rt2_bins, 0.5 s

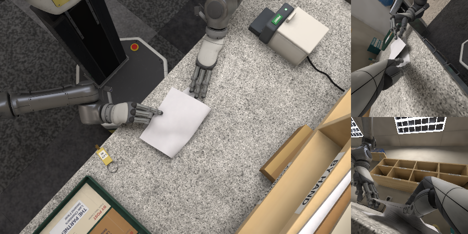R 431 -106 56, 76 58 -29, 32 6 95, 0, tips 17 40 136, 18 54 135, 7 48 68, -12 47 60. L 454 139 12, 28 12 -95, -20 98 7, 39, tips 30 -105 101, 29 -155 105, 5 -166 110, -19 -156 105. Camera 623 -233 953, -15 17 -97, 75 66 -1

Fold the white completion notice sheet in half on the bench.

0 128 128 128 128 128 128 255 128 128 128 128 128 128 128 128 128 128 128 128 128 122 114 128 128 128 158 128 128 128 128 128 128 128 128 128 128 128 128
